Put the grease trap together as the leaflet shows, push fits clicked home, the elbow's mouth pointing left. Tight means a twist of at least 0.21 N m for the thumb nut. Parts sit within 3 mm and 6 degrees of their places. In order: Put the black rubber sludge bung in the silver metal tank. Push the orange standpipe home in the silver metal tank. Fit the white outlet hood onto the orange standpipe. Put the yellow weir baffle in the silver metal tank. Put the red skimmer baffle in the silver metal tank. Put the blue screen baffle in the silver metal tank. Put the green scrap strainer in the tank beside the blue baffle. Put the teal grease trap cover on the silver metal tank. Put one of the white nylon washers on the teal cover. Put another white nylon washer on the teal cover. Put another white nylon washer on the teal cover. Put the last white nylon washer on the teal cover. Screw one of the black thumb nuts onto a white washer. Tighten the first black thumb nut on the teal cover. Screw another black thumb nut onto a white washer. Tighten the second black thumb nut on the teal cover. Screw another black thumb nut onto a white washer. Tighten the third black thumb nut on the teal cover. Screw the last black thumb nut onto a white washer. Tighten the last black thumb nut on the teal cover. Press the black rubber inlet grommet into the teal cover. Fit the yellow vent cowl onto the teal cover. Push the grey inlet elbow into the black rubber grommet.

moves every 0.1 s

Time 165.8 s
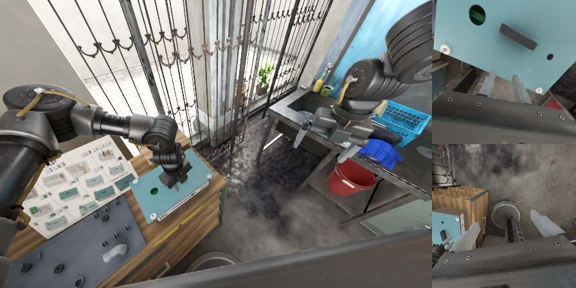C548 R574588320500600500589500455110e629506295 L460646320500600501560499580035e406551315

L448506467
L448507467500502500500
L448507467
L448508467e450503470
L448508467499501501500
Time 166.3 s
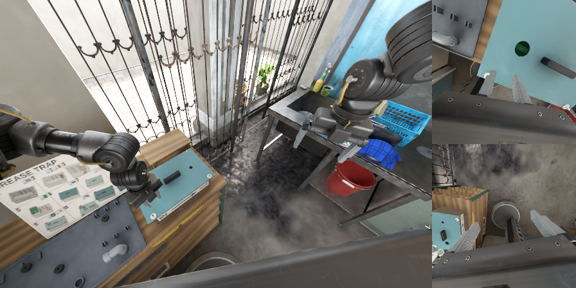C548 R574588320500600500589500455110e629506295 L435650304500600501561499579035e381553303

L448508468
L448508467499502500500
L448509468500502500500
L448510468
L449510468500501500500
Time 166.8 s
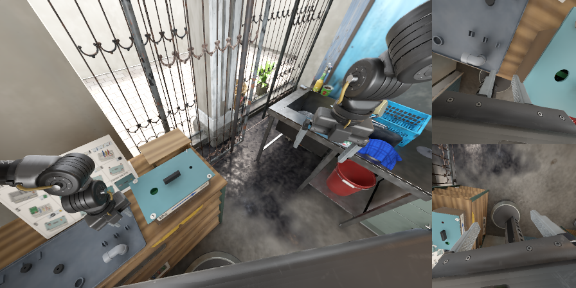C548 R574588320500600500589500455110e629506295 L410654289500600500564500577035e357556279

L450510468500501500500e462503432
L450510468e469500430
L449511468500501501500e473504425
L448511468500502501500e479506422
L449511468
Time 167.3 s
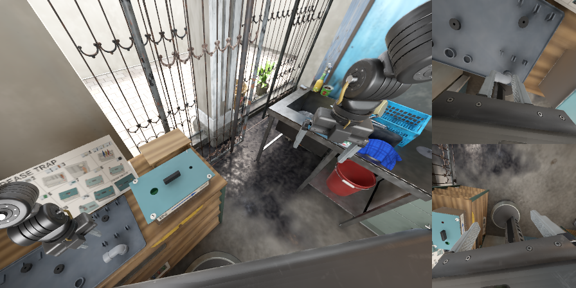C548 R574588320500600500589500455110e629506295 L386659273500600500565500576035e342559244

L448512467500502500500
L449512468
L449513469
L450513469500501500500
L449514468500502500500
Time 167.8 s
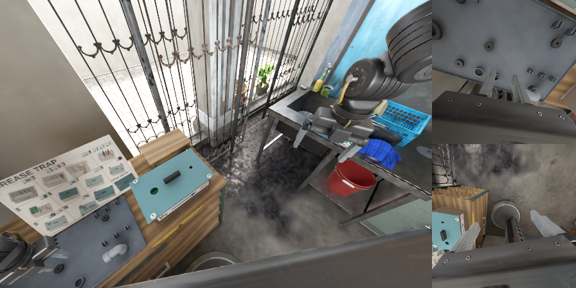C548 R574587320500600500589500455110e629506295 L361665257501600500566500575035e341557214

L450514469
L450514469500501501500
L450514469500501501500
L450515468
L450516468500502500500
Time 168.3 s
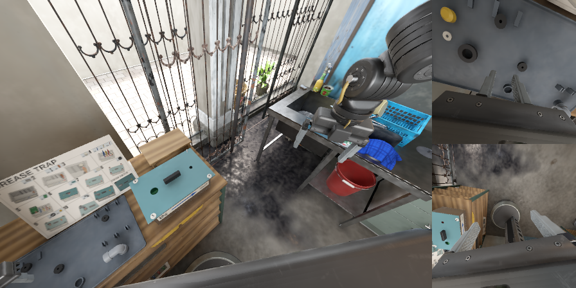C548 R574587320500600500589500455110e629506295 L337672242500600500568500573035e343555203

L449516469
L450515470501502501500e497500509
L452515470e496503515
L454515470500501501500e496507519
L460513476
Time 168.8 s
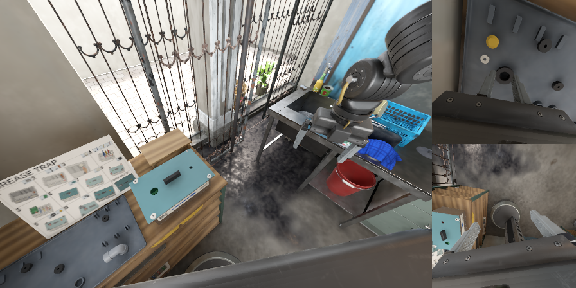C548 R574588320500600500589500455110e629506295 L314680227500600500570500571035e342557208

L468512480500501500500
L480512487
L490513493
L496509498500500501500
hold
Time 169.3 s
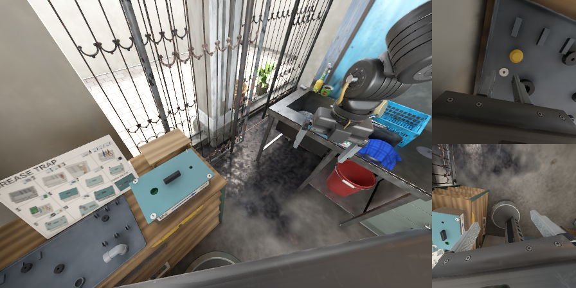C548 R574588320500600500589500455110e630506295 L305686221501600500571499571035e341563215

L500500499
hold
hold
L500506500
L500512500
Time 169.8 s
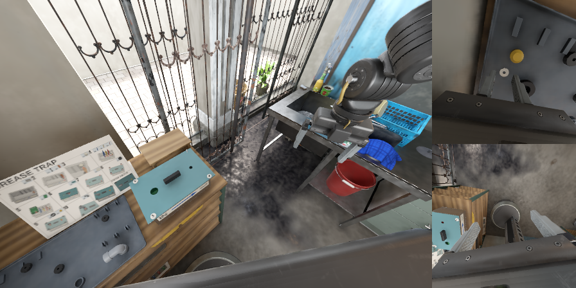C548 R574588320500600500589500455110e629506295 L304686221500600500571500571035e341563216

L501515500
L501513500
L501508500
hold
hold
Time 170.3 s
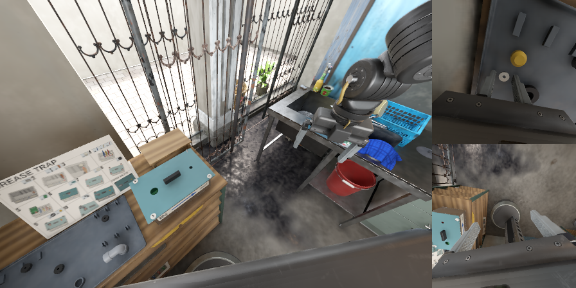C548 R574588320500600500589500455110e629506295 L305691221500600500571500571035e342568219

L500500500500500500490
hold
hold
hold
hold
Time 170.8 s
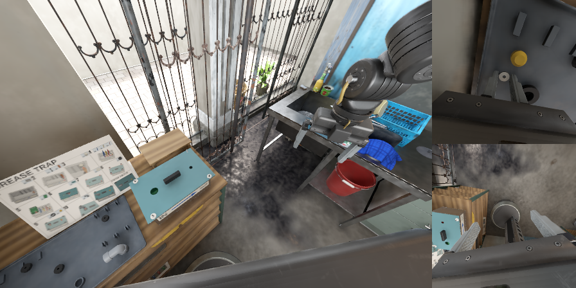C548 R574588320500600500589500455110e629506295 L305691221500600500571500571025e341568219

L500500500500500500496
hold
L500500500500500500494
hold
hold
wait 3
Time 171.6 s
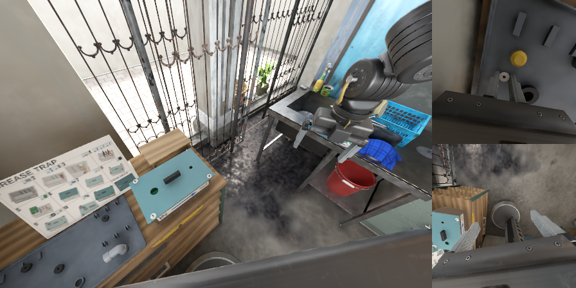C548 R574588320500600500589500455110e629506295 L305691221500600500571500571021e342568219

L500490500
L502480502500499500500
L510468510500497500500
L520465519500495500500
Re500500500 L531468529500492500500e502474477
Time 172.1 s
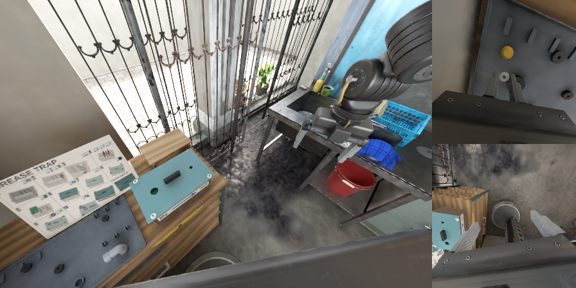C548 R574588320500600500589500455110e629506295 L309680226499600500567500574021e341559211

L538475537500490499500e501483487
L542482541499489499500
L541484543500489499500
L542485542500489499500
L542484541500488499500
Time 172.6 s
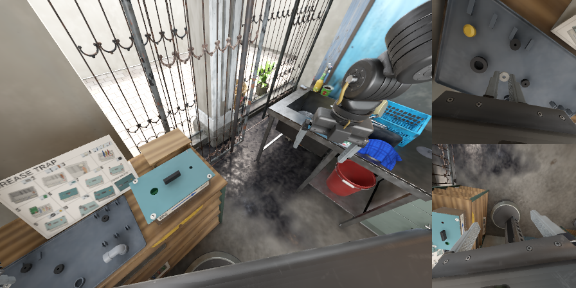C548 R574588320500600500589500455110e629506295 L329671245500600500553500585020e342553207

L543484541500488500500
L542484542500489500500
L542486541500489500500
L542486542500489499500
L542486542500488499500
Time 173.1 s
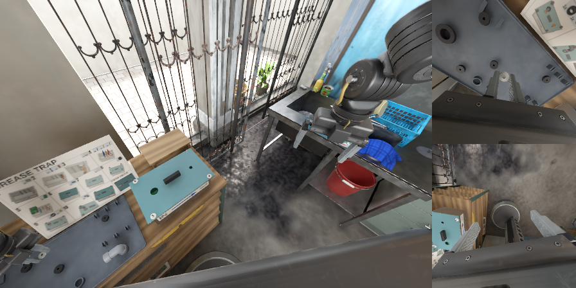C548 R574588320500600500589500455110e629506295 L349663265500600501536500593020e341557215

L542486542500488500500
L543487541499488500500
L543487541499489500500e503511549
L543487542500489500500e505507551
L543487543500489500500
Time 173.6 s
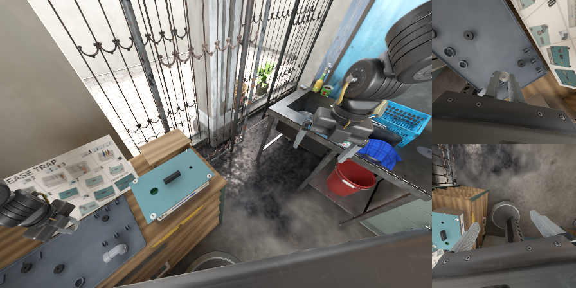C548 R574588320500600500589500455110e629506295 L369657286499600500517500599020e341562236

L543488542500488499500
L543489542500488499500e516502558
L543489542500488500500e519490561
L543489542500489500500e525482565
L543489542500488500500e528482561
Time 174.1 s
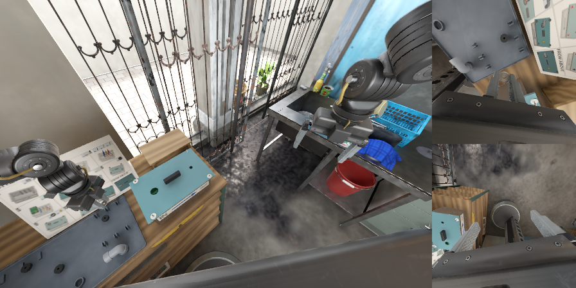C548 R574588320500600500589500455110e629506295 L389652306500600500498500600020e349561264

L543490542500488500500e532483558
L543490542500488500500e535485554
L543490542500489499500e537488551
L542491542500489499500
Re500500500 L543492542500489499500e542492543
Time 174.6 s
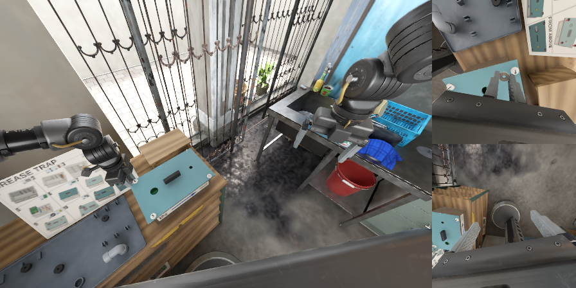C548 R574588320500600500589500455110e629506295 L410647327500600500478500598020e365554289

L543492542500488500500e544488541
L544491543501488500500
L543493542500488500500
L544493542500489500500e550495532
L543494542500489500500e555492529
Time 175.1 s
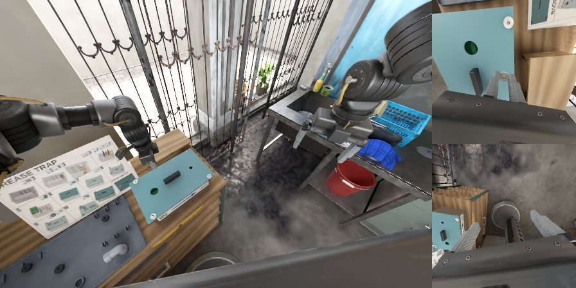C548 R574588320500600500589500455110e629506295 L430644347500600499460501592020e388552307

L543493543501489500500e556491526
L543494543501488500500
L543493542501488500500
L542496540501488500500
L540496539501489500500
